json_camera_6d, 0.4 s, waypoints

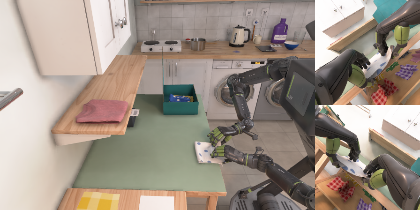R 320 219 1163, -65 75 14, -67 -47 -58, 14, tips 16 28 125, 21 58 126, 4 57 126, -13 59 122, -28 90 109. L 310 267 1093, -62 44 65, 63 77 8, 40, tips 15 -12 124, 21 -70 126, 4 -64 126, -13 -68 122, -28 -90 109. Base. Camera 1625, -3 -86 -51
{"right": {"position": [0.320, 0.219, 1.163], "rotation": [0.366, 0.471, -0.803, -0.669, -0.466, -0.579], "gripper": 0.014, "thumb": [0.016, 0.028, 0.125], "index": [0.021, 0.058, 0.126], "middle": [0.004, 0.057, 0.126], "ring": [-0.013, 0.059, 0.122], "little": [-0.028, 0.090, 0.109]}, "left": {"position": [0.310, 0.267, 1.093], "rotation": [0.465, -0.459, 0.757, 0.630, 0.772, 0.081], "gripper": 0.040, "thumb": [0.015, -0.012, 0.124], "index": [0.021, -0.070, 0.126], "middle": [0.004, -0.064, 0.126], "ring": [-0.013, -0.068, 0.122], "little": [-0.028, -0.090, 0.109]}, "base": [0.000, 0.000, 0.000]}

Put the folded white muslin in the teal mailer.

{"right": {"position": [0.324, 0.215, 1.163], "rotation": [0.366, 0.471, -0.802, -0.669, -0.466, -0.579], "gripper": 0.000, "thumb": [0.015, 0.036, 0.125], "index": [0.021, 0.048, 0.125], "middle": [0.004, 0.047, 0.126], "ring": [-0.012, 0.049, 0.122], "little": [-0.028, 0.090, 0.109]}, "left": {"position": [0.313, 0.265, 1.090], "rotation": [0.465, -0.460, 0.756, 0.636, 0.768, 0.077], "gripper": 0.031, "thumb": [0.015, -0.011, 0.124], "index": [0.021, -0.059, 0.125], "middle": [0.004, -0.054, 0.125], "ring": [-0.013, -0.058, 0.122], "little": [-0.028, -0.090, 0.109]}, "base": [0.000, 0.000, 0.000]}
